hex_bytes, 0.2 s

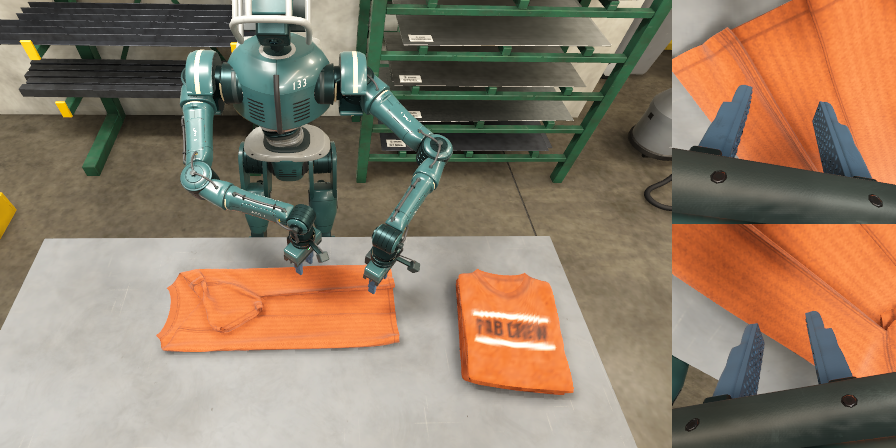R -63 1060 682, 0 100 -1, -58 -1 -82, 35. L 150 1069 634, -1 100 0, -58 -1 -81, 51. Base. Camera 1974, 2 79 62, 100 -3 0

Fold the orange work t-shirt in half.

85566A80680380A91AAD87E388D7EF8047FF92D89A800800800
